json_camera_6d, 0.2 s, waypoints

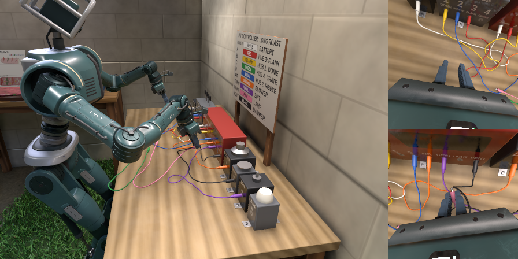R 8 63 1108, 32 78 54, 49 36 -80, 11. L -148 -151 1467, 40 81 42, 17 39 -91, 26. Base. Camera 579, 1 -92 -40
{"right": {"position": [0.008, 0.063, 1.108], "rotation": [0.814, -0.518, 0.264, 0.487, 0.359, -0.796], "gripper": 0.011}, "left": {"position": [-0.148, -0.151, 1.467], "rotation": [0.903, -0.430, -0.020, 0.165, 0.390, -0.906], "gripper": 0.026}, "base": [0.000, 0.000, 0.000]}

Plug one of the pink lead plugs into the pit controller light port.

{"right": {"position": [0.034, 0.066, 1.121], "rotation": [0.888, -0.455, 0.069, 0.269, 0.391, -0.880], "gripper": 0.000}, "left": {"position": [-0.148, -0.151, 1.467], "rotation": [0.903, -0.430, -0.020, 0.165, 0.389, -0.906], "gripper": 0.026}, "base": [0.000, 0.000, 0.000]}
